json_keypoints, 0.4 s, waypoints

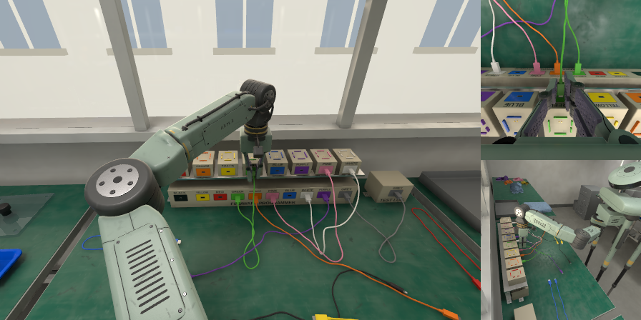R 796 119 161, 6 2 -100, -28 96 0, 12. Base. Camera 242 22 568, 82 21 -54, 25 -97 0
{"arm": {"points": [788.5, 117.4, 281.0, 800.0, 104.1, 161.2, 791.0, 134.6, 161.2]}, "base": [0.0, 0.0, 0.000]}

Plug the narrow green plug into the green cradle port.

{"arm": {"points": [795.3, 119.1, 281.1, 805.6, 111.6, 161.3, 800.0, 130.7, 161.3]}}
